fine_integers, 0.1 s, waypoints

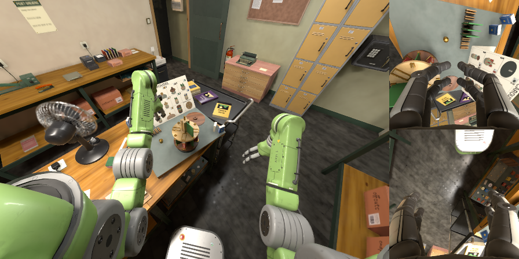R 469 -247 215, 0 0 -100, 0 100 0, 126, tips 18 -74 147, 18 74 147, -18 74 147, -18 -74 147. L 614 312 301, 28 10 -96, 60 76 25, 12, tips 19 14 146, 18 -14 146, -18 -14 146, -18 14 146. Base. Head 10 48. Camera 112 14 791, 66 12 -75, 17 -98 0
46891,-24733,21490,-12,-31397,-14,12610,1842,-7384,14667,1842,7365,14673,-1842,7366,14673,-1842,-7366,14673,61433,31248,30081,9747,27270,2788,1159,1877,1350,14611,1842,-1409,14643,-1842,-1382,14615,-1842,1362,14629,0,0,0,1743,8391

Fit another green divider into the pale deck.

46871,-24719,21499,-2,-31411,-6,12610,1842,-7381,14668,1842,7362,14674,-1842,7362,14675,-1842,-7362,14675,61600,34833,28180,13998,25377,3697,1090,1879,1193,14611,1842,-1363,14638,-1842,-1341,14612,-1842,1261,14622,6,-7,1,1667,8364
